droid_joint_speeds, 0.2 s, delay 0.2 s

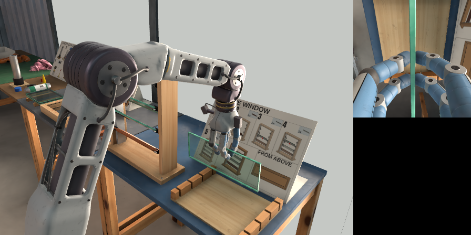R joints 37 17 90 0 70 -4, 756 -332 205, 4 -4 -100, 84 -54 6, 0, tips 19 -6 146, 18 9 147, -18 8 146, -18 -7 146. Torso joints 262. Camera -37 -341 676, 89 18 -41, 20 -98 0

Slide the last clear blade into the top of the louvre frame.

[-0.28, -0.68, 0.51, -0.08, -0.27, 0.31, 1.00, 0.000, 0.000, 0.000, 0.000, 0.000, 0.000, 0.000, 0.000, 0.000, 0.000, 0.000, 0.000, 0.000]
